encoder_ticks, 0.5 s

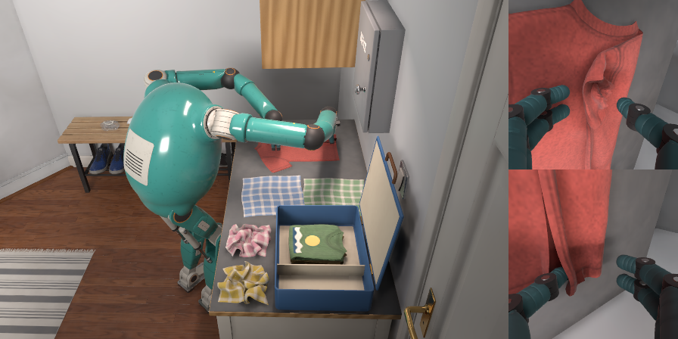R joints 72 80 -60 94 85 -39 -14, 628 -308 45, 54 32 -78, 51 61 60, 51, tips 0 -35 145, 12 33 147, -12 33 147. L joints 122 -7 -91 69 -103 100 148, 409 -160 49, 43 38 -82, 56 60 57, 50, tips 0 34 146, 12 -33 147, -12 -33 147. Torso joints 419. Base. Camera -849 -1404 1187, 54 60 -59, 72 -69 -4
2868,2956,1371,3122,3020,1604,1892,51,0,-35,145,12,33,147,-12,33,147,3431,1965,1009,2835,880,3190,3726,50,0,34,146,12,-33,147,-12,-33,147,419,0,0,2048

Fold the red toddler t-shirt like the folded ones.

2911,2955,1363,3120,3016,1516,1909,50,0,-35,145,12,33,146,-12,33,147,3433,1994,1044,2863,897,3178,3725,50,0,34,146,12,-33,147,-12,-33,147,419,0,0,2048
